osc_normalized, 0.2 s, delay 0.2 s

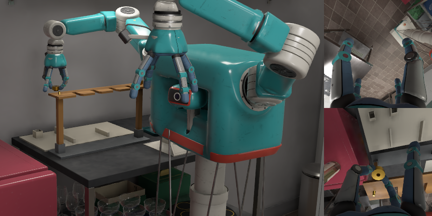R 292 -603 250, -1 0 -100, -67 74 0, 24, tips 0 -18 123, 84 0 118, 0 20 123, -84 0 118. L 436 398 436, 0 0 -100, 0 -100 0, 126, tips 0 73 123, 73 0 123, 0 -73 123, -73 0 123. Base. Camera 1017 1316 656, -52 -82 -23, -85 53 3

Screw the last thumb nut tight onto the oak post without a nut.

[0.024, 0.152, 0.102, 0.005, -0.012, 0.287, 0.85, 0.000, 0.000, 0.000, 0.000, 0.000, 0.000, 0.000, 0.000, 0.000, 0.000, 0.000, 0.000, 0.000, 0.000, 0.000, 0.000, 0.000, 0.000, -1.00, 0.000, 0.000, 0.000, 0.000, 0.000, 0.000, 0.000, 0.000, 0.000, 0.000, 0.000, 0.000, 0.000, 0.000, 0.000]
